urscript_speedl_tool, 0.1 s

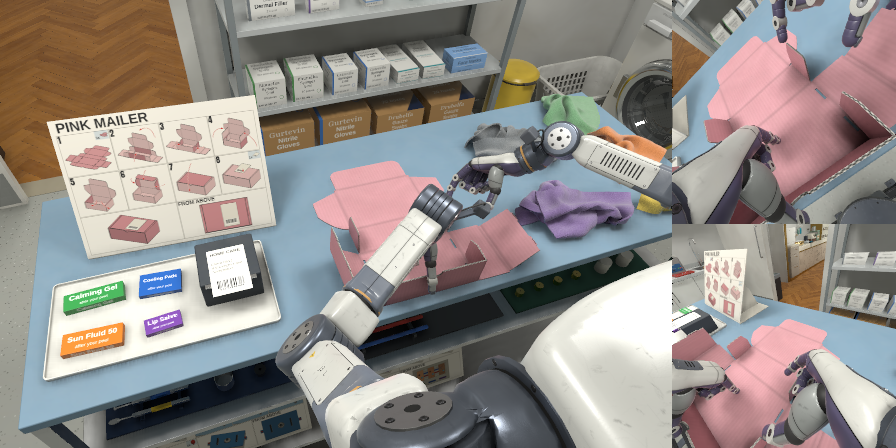R 289 715 724, -44 76 -47, -61 13 78, 52, tips 15 1 124, 15 92 125, 6 44 75, -10 40 66, -21 39 59. L 184 798 593, 10 93 -36, 26 -37 -89, 70, tips 15 9 122, 16 -108 123, 6 -44 75, -10 -40 66, -22 -39 60. Base. Camera 833, 1 74 68, 100 -1 0

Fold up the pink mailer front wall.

speedl(in_tool([-0.004, 0.114, 0.029, -0.20, 0.90, 0.86]), a=5) # right
rq_move(117) # right
set_thumb([0.000, 0.000, 0.000]) # right
set_index([0.000, 0.000, 0.000]) # right
set_middle([0.000, 0.000, 0.000]) # right
set_ring([0.000, 0.000, 0.000]) # right
set_little([0.000, 0.000, 0.000]) # right
speedl(in_tool([0.000, 0.000, 0.000, 0.00, 0.00, 0.00]), a=5) # left
rq_move(63) # left
set_thumb([0.000, 0.000, 0.000]) # left
set_index([-0.011, 0.009, 0.010]) # left
set_middle([0.000, 0.000, 0.000]) # left
set_ring([0.000, 0.000, 0.000]) # left
set_little([0.000, 0.000, 0.000]) # left
set_base([0.000, 0.000, 0.00])
